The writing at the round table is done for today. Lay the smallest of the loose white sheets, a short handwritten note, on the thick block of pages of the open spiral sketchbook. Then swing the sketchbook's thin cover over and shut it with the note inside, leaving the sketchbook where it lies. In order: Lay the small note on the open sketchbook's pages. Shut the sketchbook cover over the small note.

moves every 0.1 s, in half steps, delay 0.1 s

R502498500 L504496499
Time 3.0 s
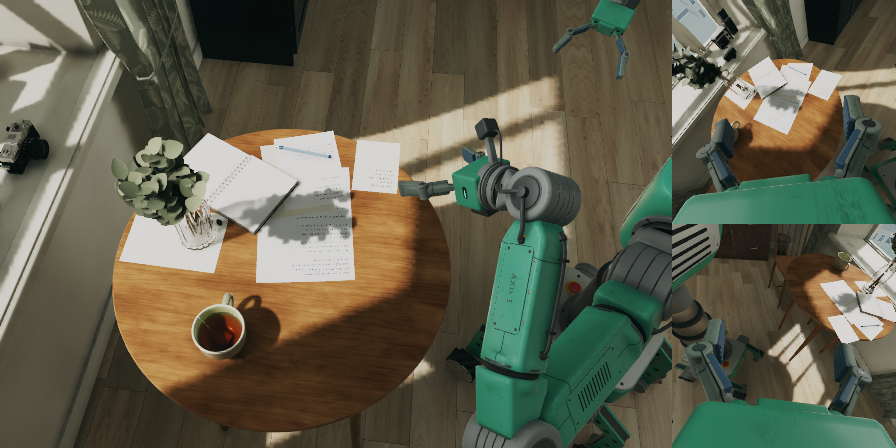C559 R632728483453549427415496552116e735669537 L541699396447557563581512557116e561715292

B503501504
B511504514
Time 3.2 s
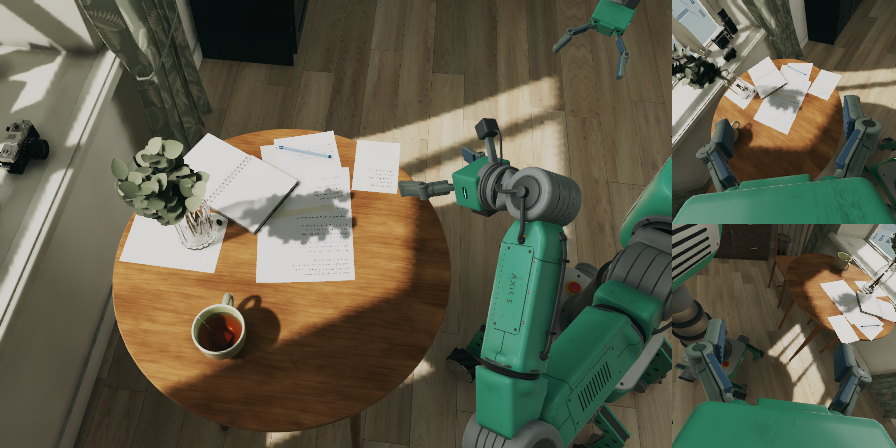C559 R632728483453549427415496552116e734669537 L541699395447557563581512557116e561715292

R502498501 L500498502 B523509528
B535514542
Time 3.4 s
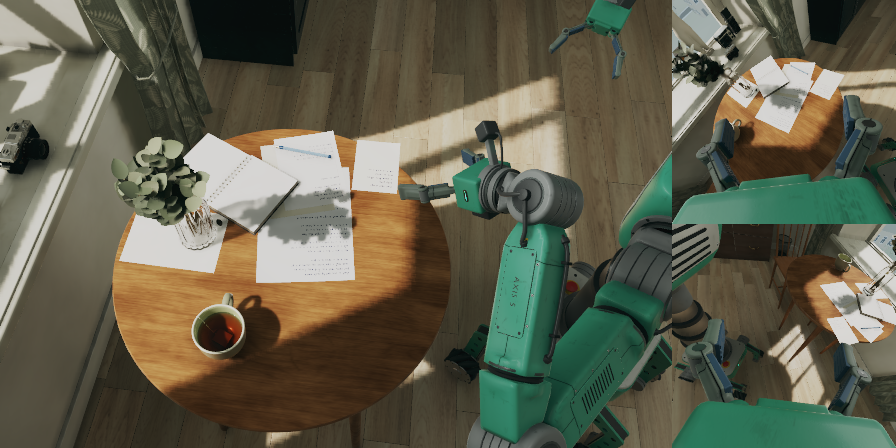C559 R626728483455549425413496549116e725669541 L539698392444557561579513560116e561715289

B544519554
B552523564
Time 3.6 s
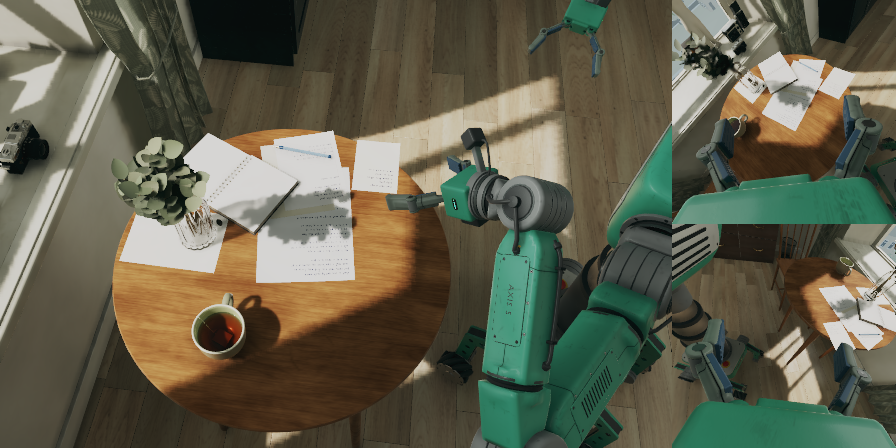C559 R611728483461549422410496542116e706669547 L531699386440557556574513566116e561715284

B558526572
B562528577
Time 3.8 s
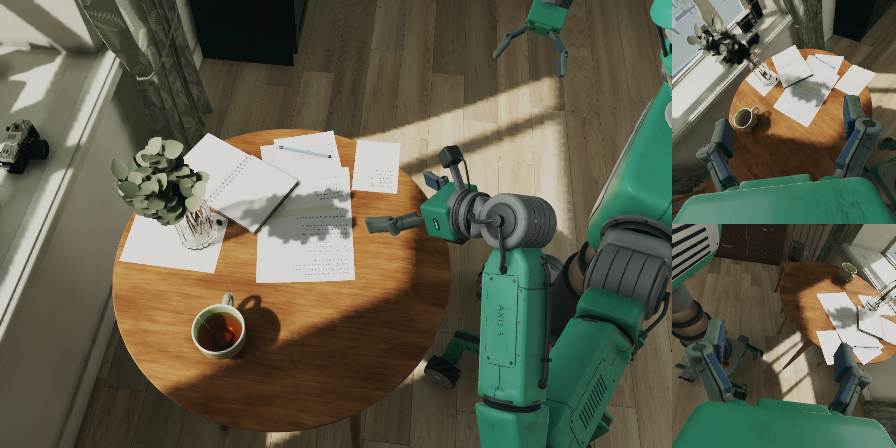C559 R592728479469549418406496533116e680669553 L521699375435557550567513573116e562715277

B563528579
B562528578
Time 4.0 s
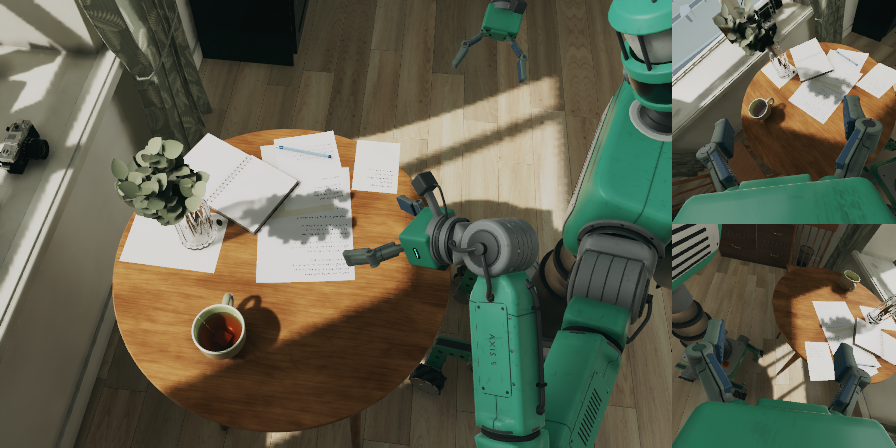C559 R570728473479549415403496522116e650669557 L512699362430557543559512580116e564715269

B558526573
B553523566
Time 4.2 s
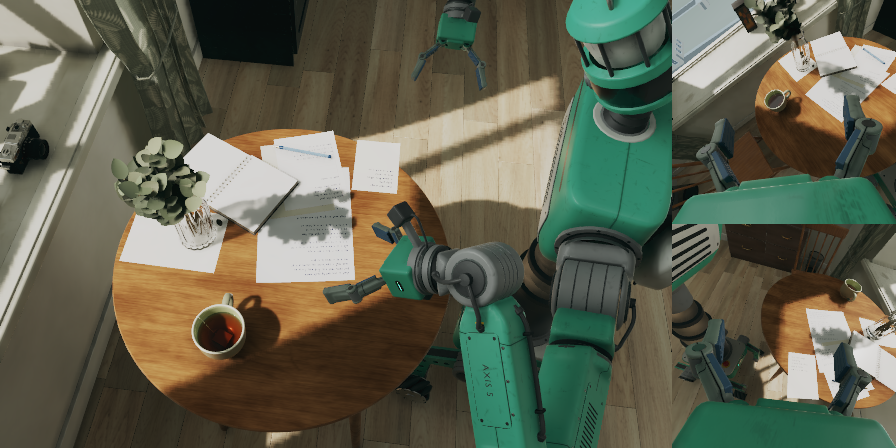C559 R550729466488549414401496512116e621669557 L504699349426557535550512586116e566715262

B546519557
B536515545
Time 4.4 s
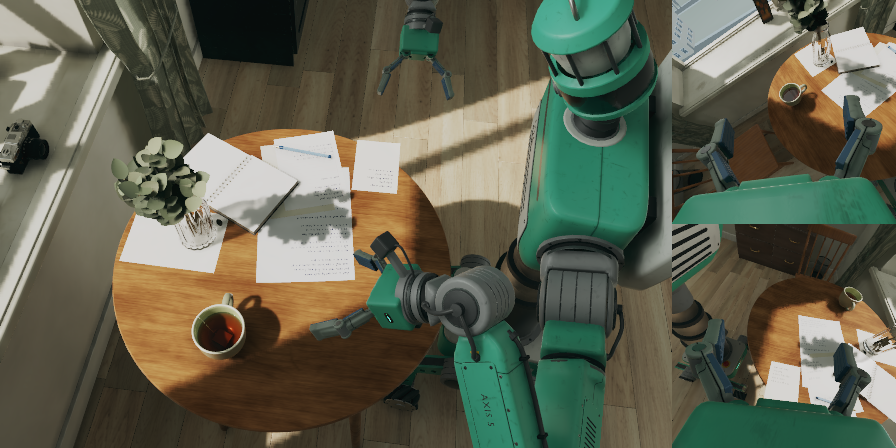C559 R536728458496549413400496503116e599669556 L500699337423557529542512590116e569715257

B525510532
B513505517
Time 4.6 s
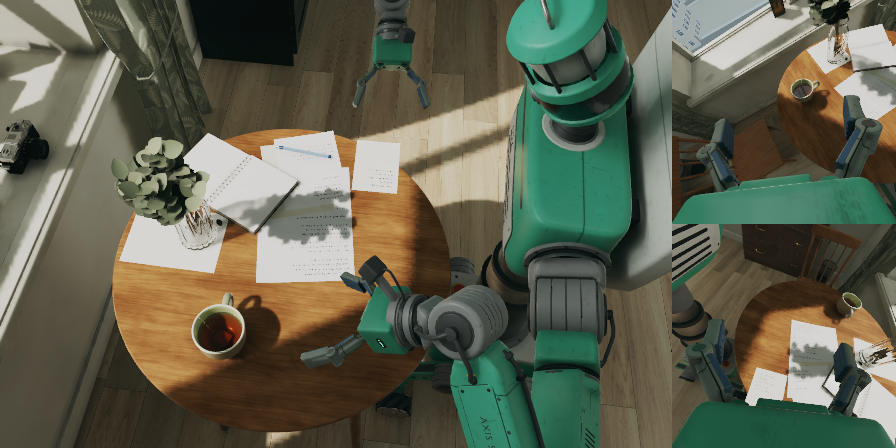C559 R527728452500549413400496498116e586669554 L497700330422557525538512592116e570715254

hold
hold
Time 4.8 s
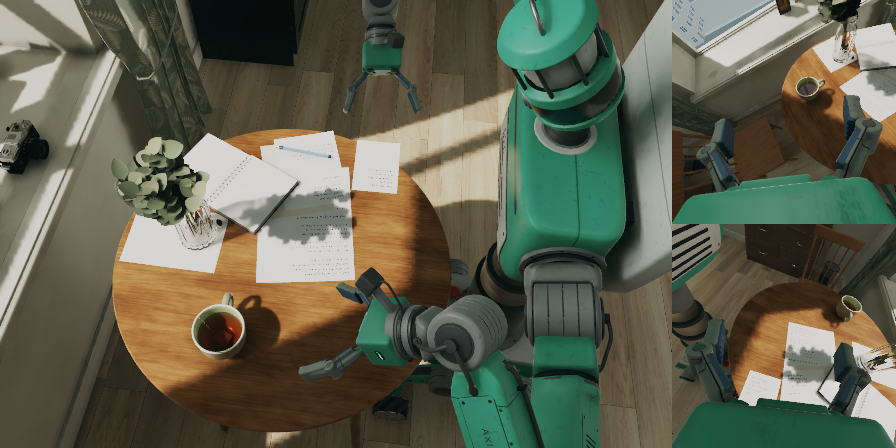C559 R526728452501549413400496497116e583669554 L497699329421557524537512592116e571714253

hold
hold
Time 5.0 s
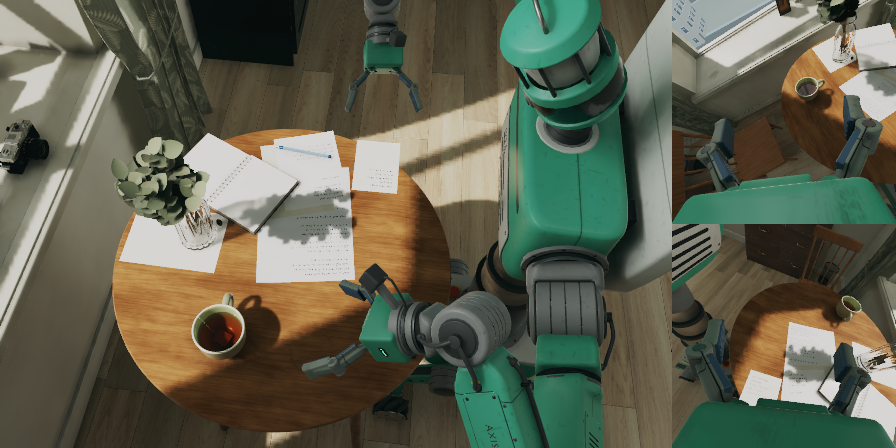C559 R527728453501549413400496497116e584669554 L498699330421557524537513592116e571714254

hold
hold
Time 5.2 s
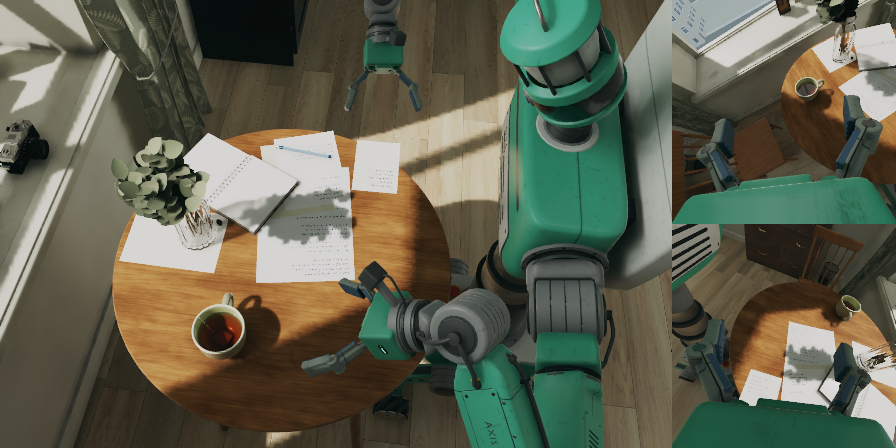C559 R526728452501549413400496497116e583669554 L498699330421557524537512592116e571715254

hold
hold
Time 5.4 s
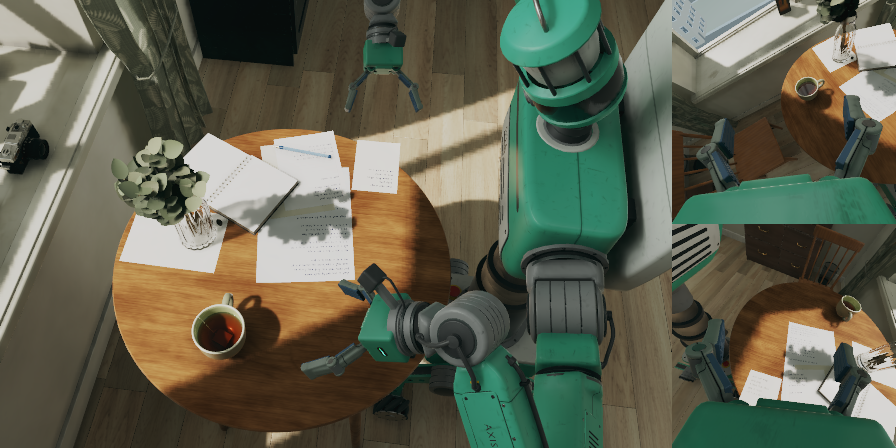C559 R526728452501549413400496497116e583669553 L498699329421557524537512592116e571715253

hold
R508516515495508489460
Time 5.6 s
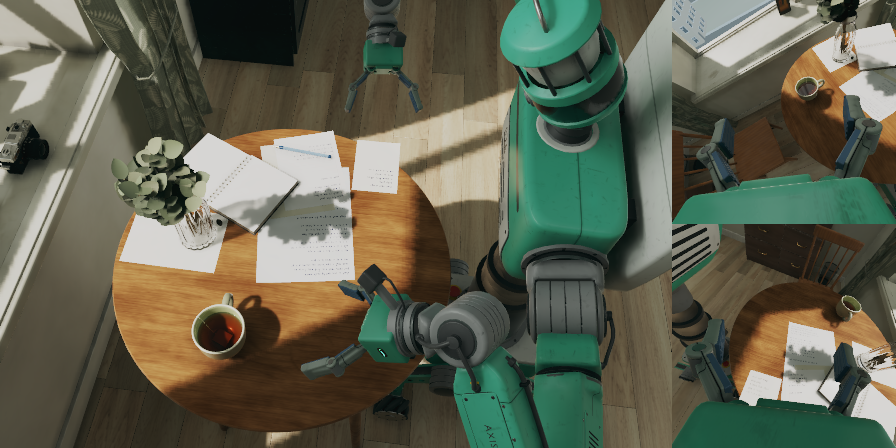C559 R526728452501549413400496497116e583669553 L498699329421557524537512592116e571715253

R513536528492518475460
R518546537490522468460
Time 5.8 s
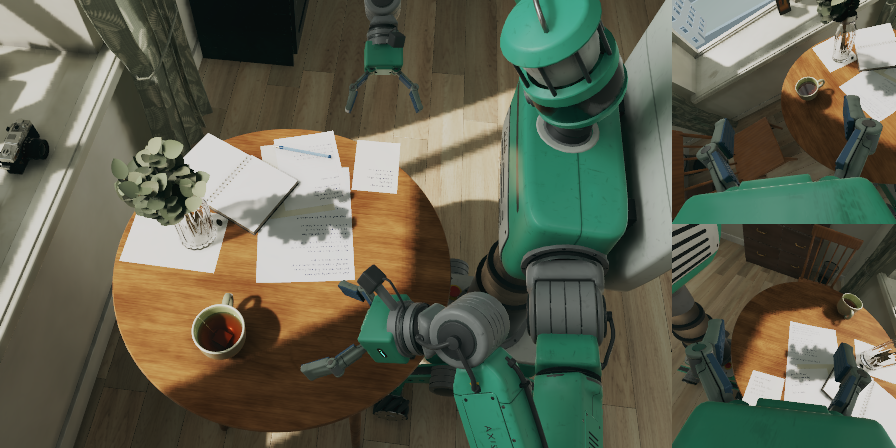C559 R527732454499547412400504503115e584672556 L498699329421557524537512592116e571715253

R516544537490522469500
R517544535490522469460
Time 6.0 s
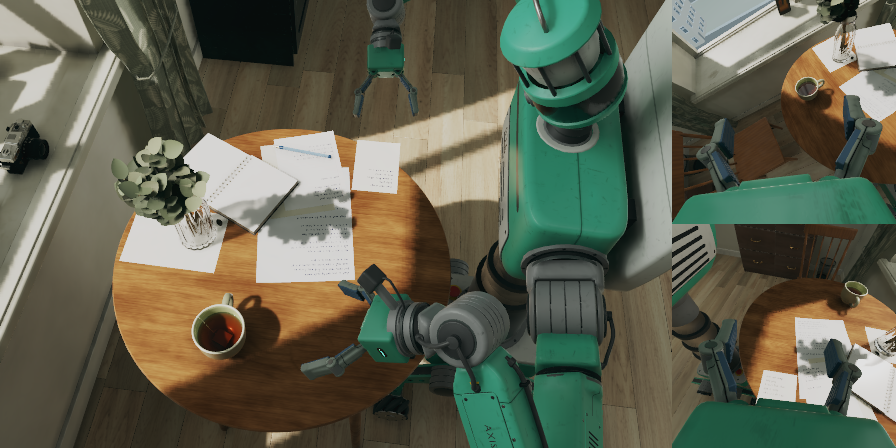C559 R529737458497543410402516510076e586676559 L498699330421557524537512592116e571715253

R515544535490522469463
R515546535492522467500
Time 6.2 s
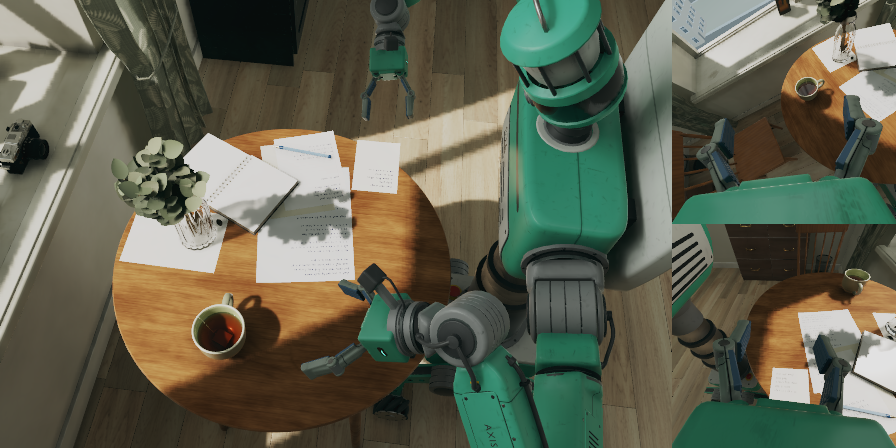C559 R530742462495540409405527517075e588679562 L498699330421557524537512592116e571715254

R515546535492522469500
R517544535490522469500
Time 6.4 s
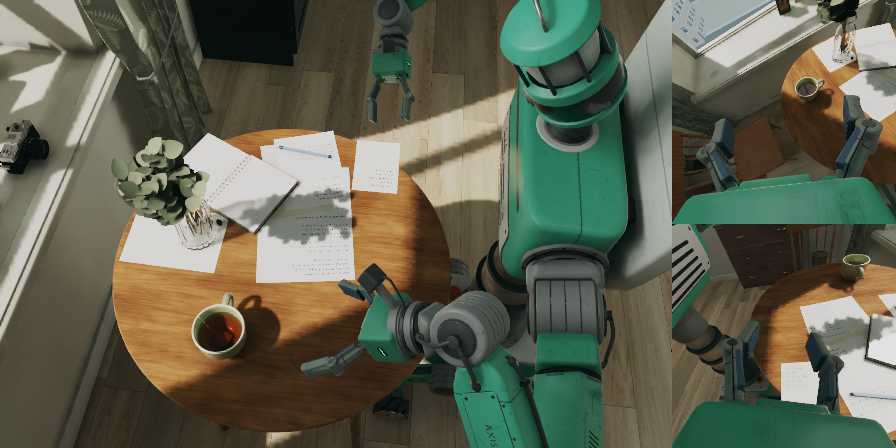C559 R531747465492538408411538524039e590682564 L498699330421557524537512592116e571715254

R517544535490522469500
R515546535490522468500
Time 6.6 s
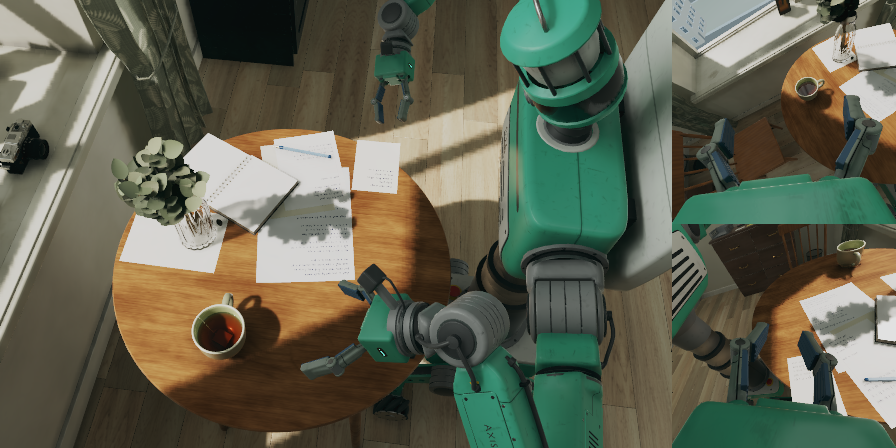C559 R533751469489536407418549529039e593686566 L498699330421557524537512592116e571715253

R515546533492522469500
R515546533492522469500e523532519
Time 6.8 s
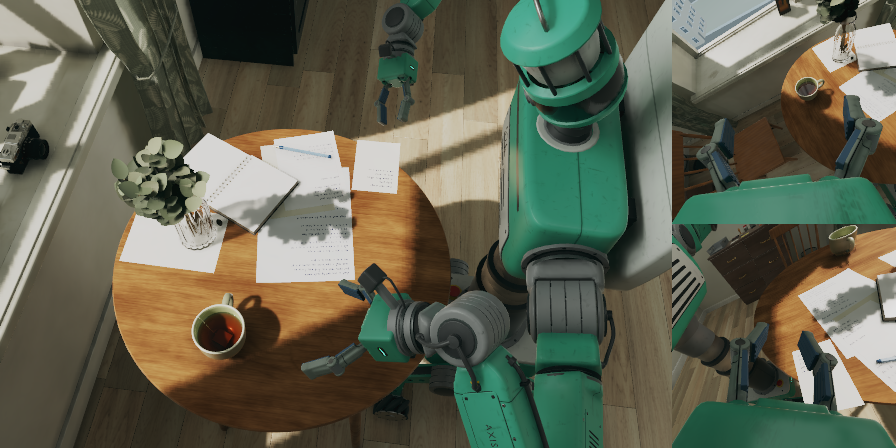C559 R534756472485534407426559533039e595689568 L498699330421557524537512592116e571715253

R515544533490522469500
R515546535490522469500
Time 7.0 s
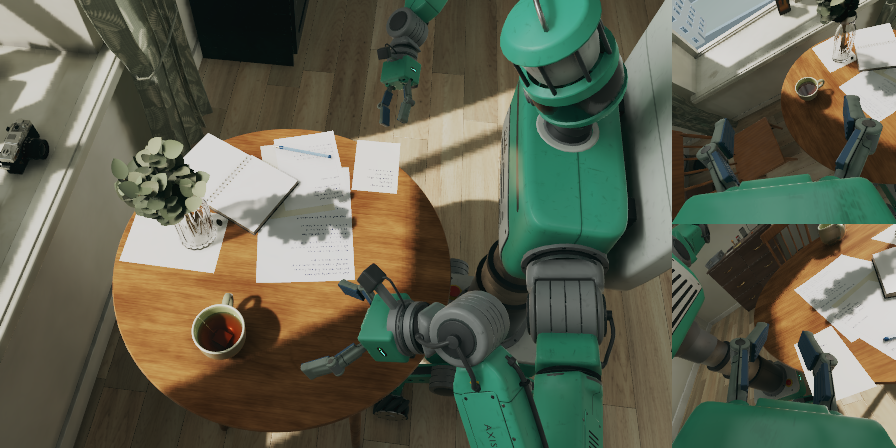C559 R536761475481533407436568537039e597693570 L498699330421557524537512592116e571715253

R515546535490522469500
R515544533492522469500
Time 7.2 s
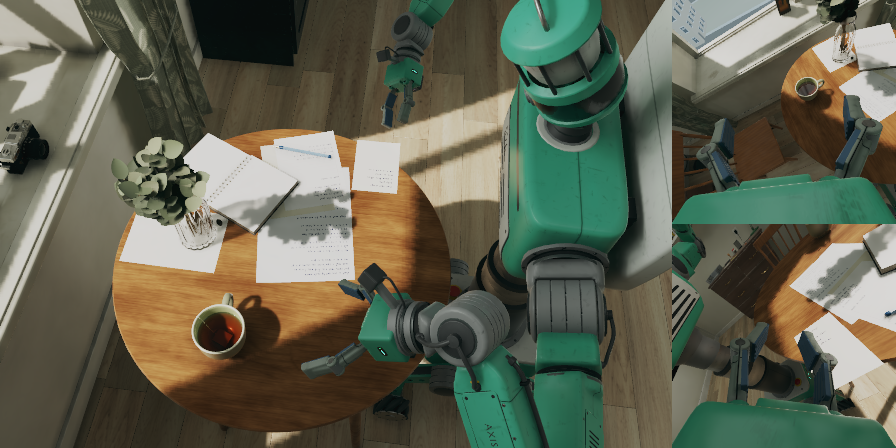C559 R537766479478532408447576539039e600696571 L498699330421557524537512592116e571715253

R515544533492522467500
R515544535490522469500
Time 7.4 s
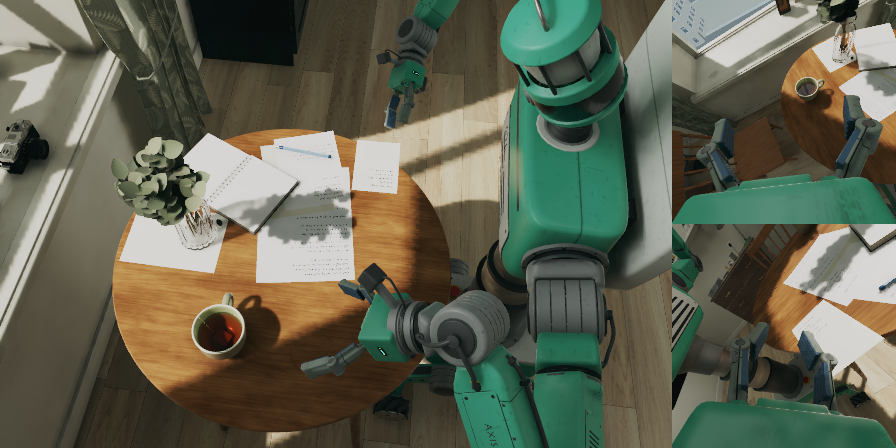C559 R538771483474532409459582540039e602698572 L498699330421557524537512592116e571715253

R515546535490522469500
R515546535490522469500
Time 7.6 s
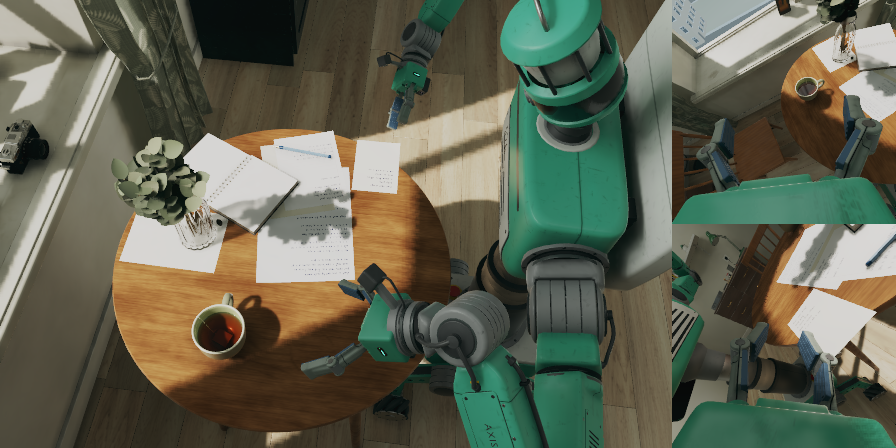C559 R540776486470531410472588539039e604700573 L498699330421557524537512592116e571715253

R515546533492522469500
R515544533492522469500
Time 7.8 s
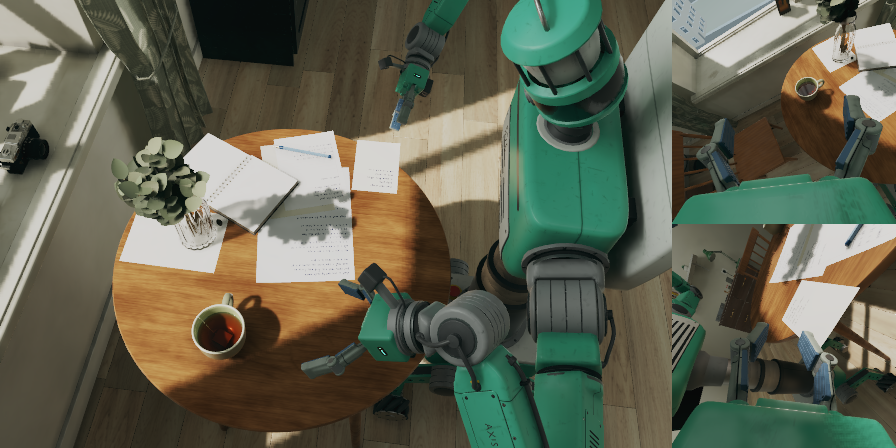C559 R541781490466531411485591538039e605702574 L498699330421557524537512592116e571715253

R517544533490522469500
R517546533490522468500
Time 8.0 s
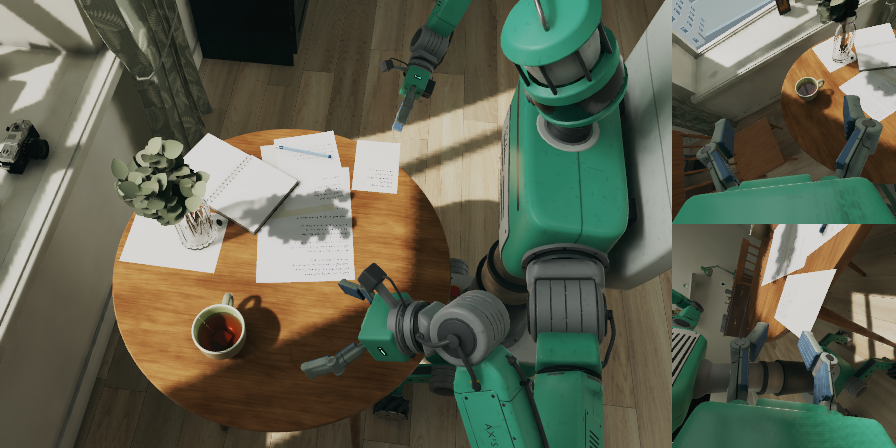C559 R542786493463532413498593536039e606704574 L498699330421557524537512592116e571715253

R514544531490520469500
R509526520495512481500
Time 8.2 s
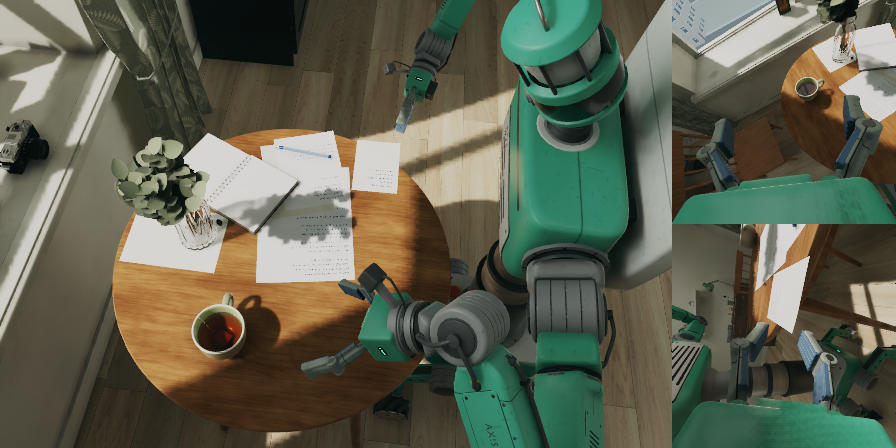C559 R544792497460534415514594531039e606705574 L498699330421557524537512592116e571715253

hold
hold
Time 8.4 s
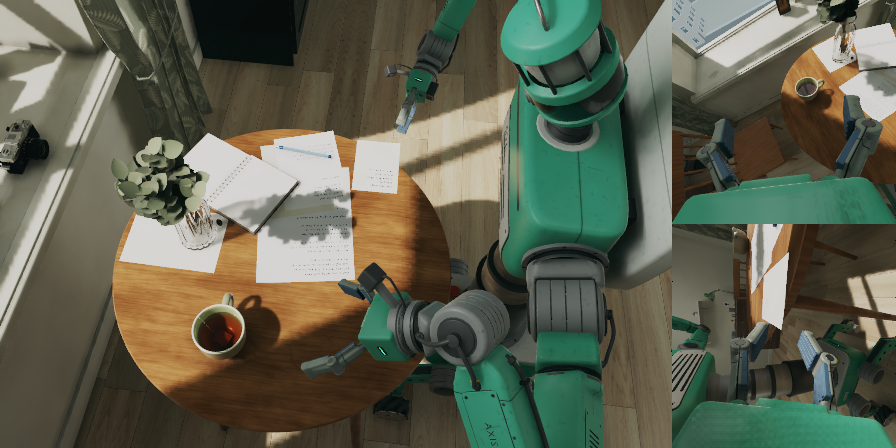C559 R544792498460534415515594531039e606705574 L498699330421557524537512592116e571715253

hold
hold
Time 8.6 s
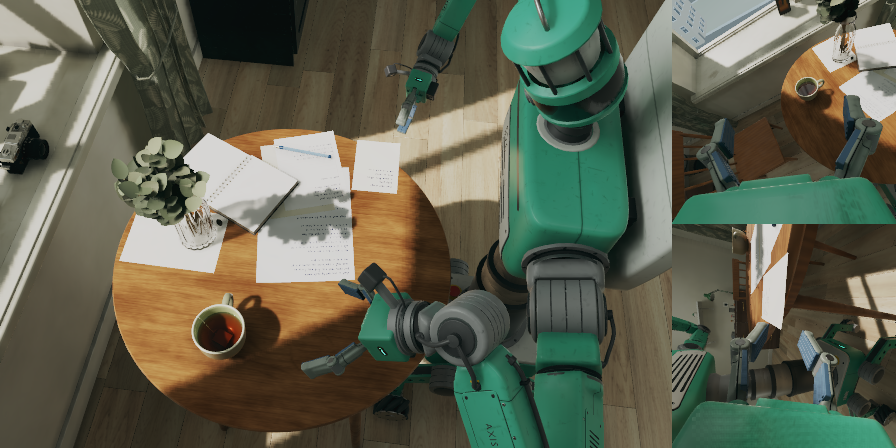C559 R544792498460534415515594531039e606705574 L498699330421557524537512592116e571715253

hold
R502496500
R502494500
hold
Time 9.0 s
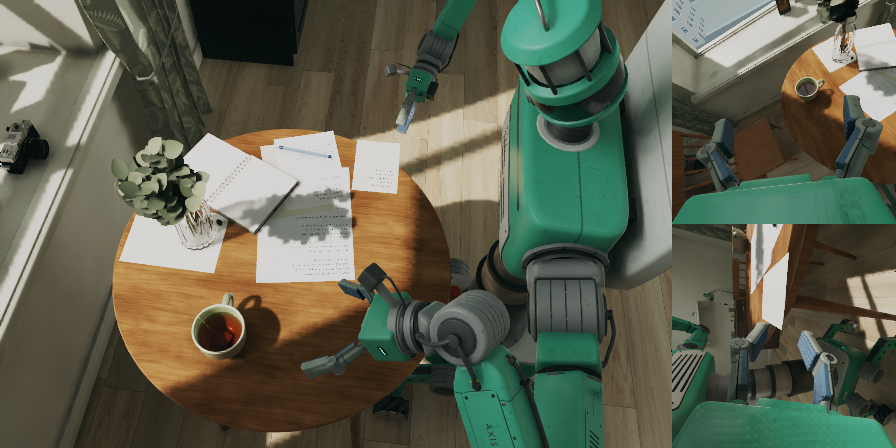C559 R544792498460534415515594531039e606705574 L498699330421557524537512592116e571715253

hold
hold
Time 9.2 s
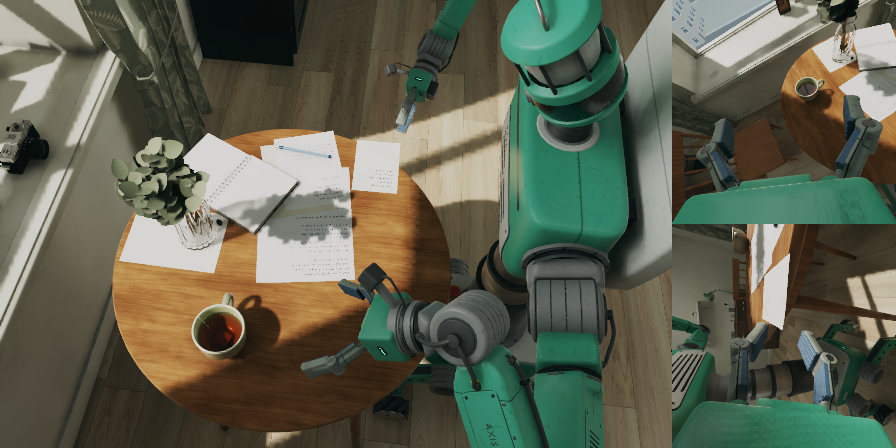C559 R544791498460534415515594531039e606705574 L498699330421557524537512592116e571715253

R489504474e501534504
R479510450e491552506
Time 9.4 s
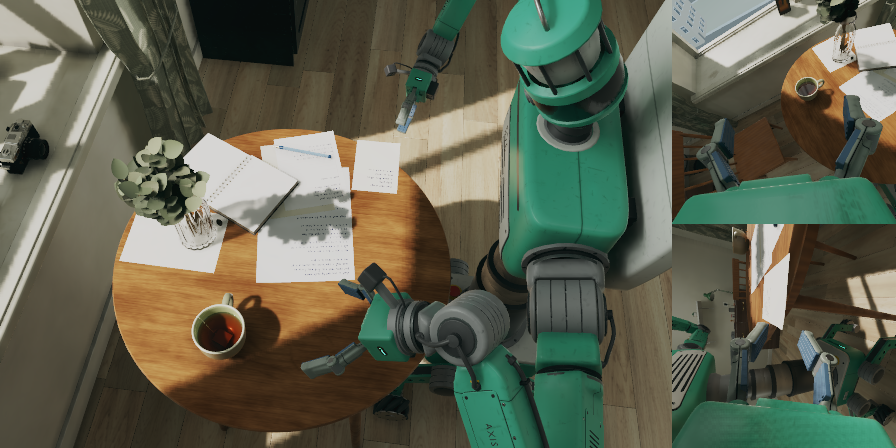C559 R543792496460534415515594531039e606707575 L498699330421557524537512592116e571715253

R478510446500502500500e478550502
R480506455e471530499
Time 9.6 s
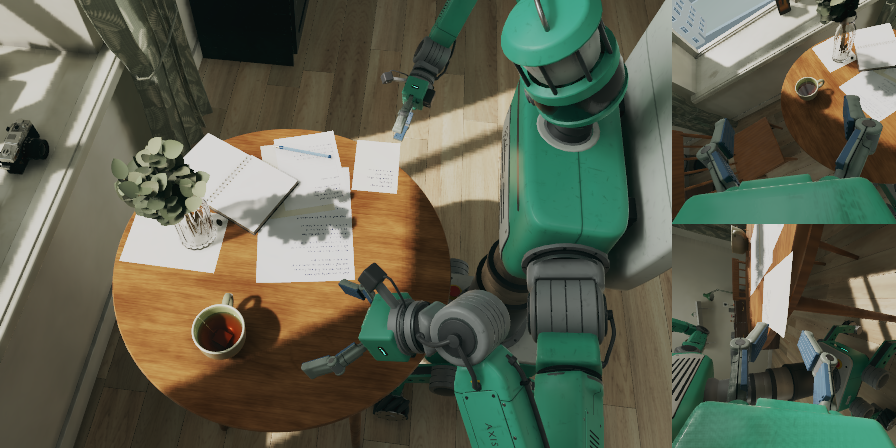C559 R541793490460534415515594531039e604712575 L498699330421557524537512592116e571715253

R484504461e473524499
R485500467
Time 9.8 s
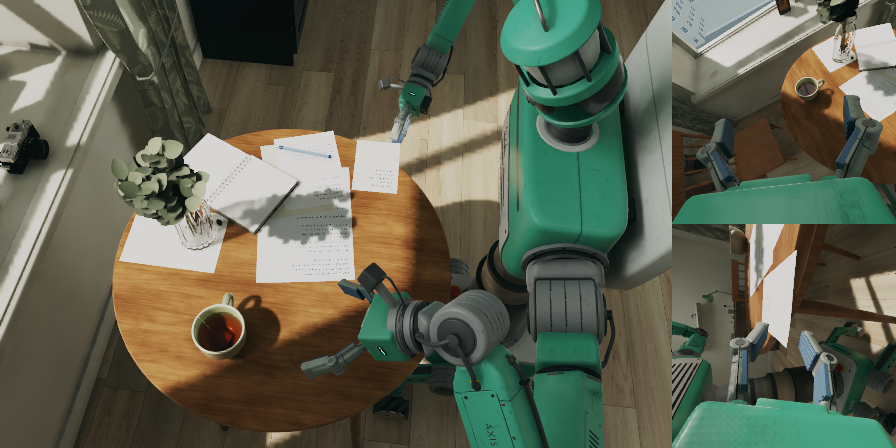C559 R539794486460534415515594531039e601715575 L498699330421557524537512592116e571715254

R493498481
R499498494
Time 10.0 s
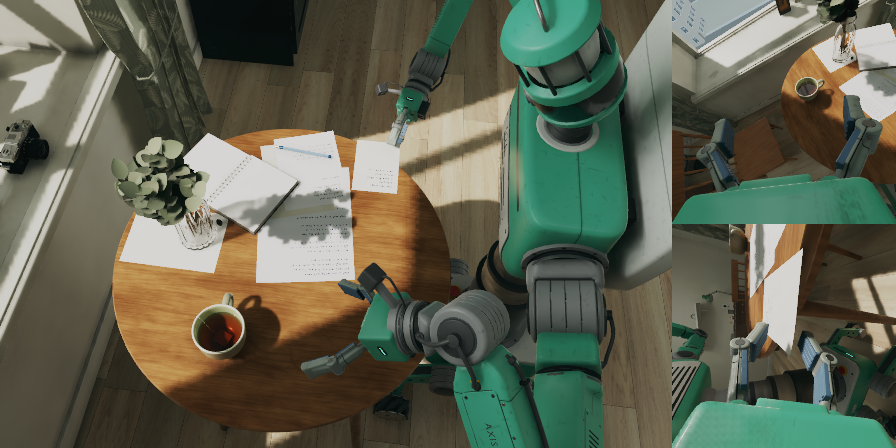C559 R538794483459534415515594531039e599716575 L498699330421557524537512592116e571715254

hold
R502498500500500500460
hold
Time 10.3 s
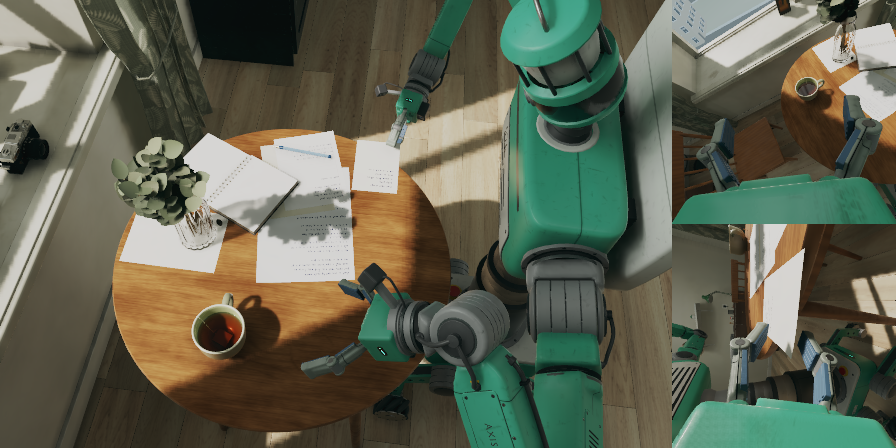C559 R538794483459534415515594531039e599716575 L498699330421557524537512592116e571715254

hold
hold
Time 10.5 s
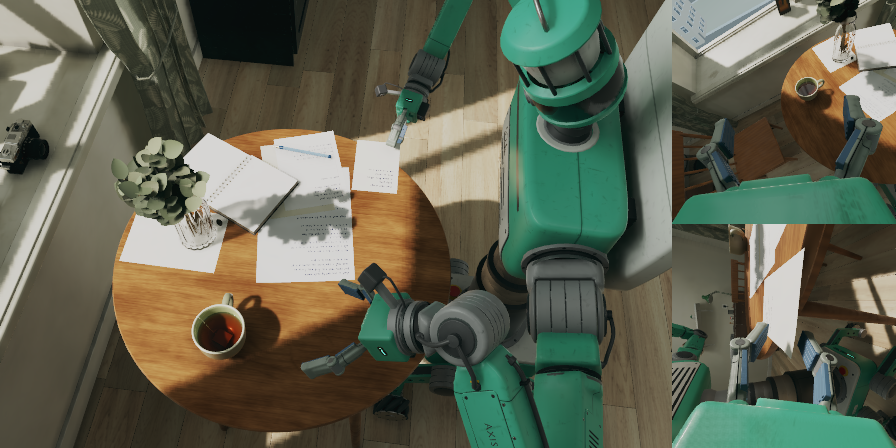C559 R538794483459534415515594531028e599716575 L498699330421557524537512592116e571715254

hold
hold
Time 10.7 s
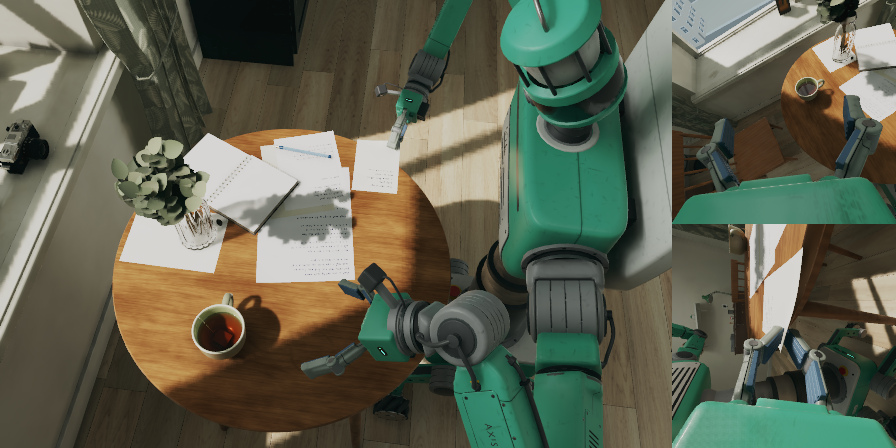C559 R538794483459534415515594531002e599716575 L498699330421557524537512592116e571715254

hold
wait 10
R502472501495500503500
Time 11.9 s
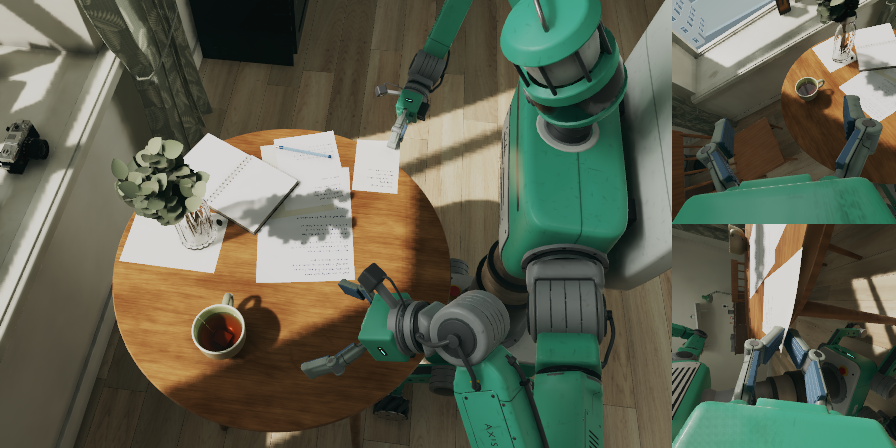C559 R538794483459534415515594531002e599716575 L498699330421557524537512592116e571715254

R502444501489500507500
R502426500485500508500
